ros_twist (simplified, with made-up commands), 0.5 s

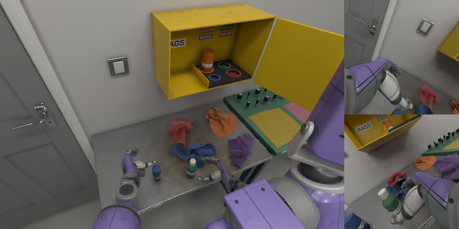R 349 90 83, 57 67 -47, 76 -64 0, 80, tips 15 -1 124, 21 94 125, 4 94 125, -12 95 122. L 450 316 172, 43 -75 -50, -87 -50 0, 80, tips 15 1 125, 21 -94 125, 4 -94 125, -13 -95 122. Base. Camera 29 384 824, 65 -29 -70, -38 -92 2

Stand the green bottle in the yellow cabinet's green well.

right_twist: {linear: {x: 0.031, y: 0.039, z: -0.024}, angular: {x: 0.00, y: 0.00, z: 0.00}}
right_gripper: {position: 0.080}
right_thumb: {thumb_x: 0.000, thumb_y: 0.000, thumb_z: 0.000}
right_index: {index_x: 0.000, index_y: 0.000, index_z: 0.000}
right_middle: {middle_x: 0.000, middle_y: 0.000, middle_z: 0.000}
right_ring: {ring_x: 0.000, ring_y: 0.000, ring_z: 0.000}
left_twist: {linear: {x: 0.000, y: 0.000, z: 0.000}, angular: {x: 0.00, y: 0.00, z: 0.00}}
left_gripper: {position: 0.081}
left_thumb: {thumb_x: 0.000, thumb_y: 0.000, thumb_z: 0.000}
left_index: {index_x: 0.000, index_y: 0.000, index_z: 0.000}
left_middle: {middle_x: 0.000, middle_y: 0.000, middle_z: 0.000}
left_ring: {ring_x: 0.000, ring_y: 0.000, ring_z: 0.000}
cmd_vel: {linear: {x: 0.000, y: 0.000}, angular: {z: 0.000}}
